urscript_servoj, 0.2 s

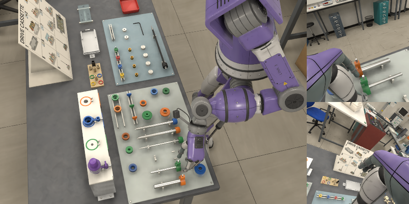R joints 120 24 -78 123 -100 102 -84, 356 3 480, 0 0 -100, 100 0 0, 96, tips 15 -12 123, 21 106 124, 4 106 125, -13 107 122. L joints -36 13 18 125 -20 -76 118, 141 442 49, 34 12 -93, 33 -94 0, 24, tips 15 -19 125, 15 -74 126, 6 -43 74, -10 -40 66. Torso joints 532. Base. Camera 191 944 1141, 6 -57 -82, -99 -11 0
servoj([2.0880, 0.4264, -1.3591, 2.1488, -1.7433, 1.7869, -1.4667]) # right
rq_move(0) # right
set_thumb([0.015, -0.012, 0.123]) # right
set_index([0.021, 0.106, 0.124]) # right
set_middle([0.004, 0.106, 0.125]) # right
set_ring([-0.013, 0.107, 0.122]) # right
servoj([-0.6257, 0.2229, 0.3139, 2.1760, -0.3511, -1.3281, 2.0519]) # left
rq_move(191) # left
set_thumb([0.015, -0.019, 0.125]) # left
set_index([0.015, -0.074, 0.126]) # left
set_middle([0.006, -0.043, 0.074]) # left
set_ring([-0.010, -0.040, 0.066]) # left
set_torso([0.532])
set_base([0.000, 0.000, 0.0000])

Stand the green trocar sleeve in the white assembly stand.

servoj([-0.5949, 0.2203, 0.3023, 2.1217, -0.3646, -1.3029, 2.0588]) # left
rq_move(192) # left
set_index([0.015, -0.073, 0.126]) # left
set_middle([0.006, -0.043, 0.073]) # left
set_ring([-0.010, -0.041, 0.066]) # left
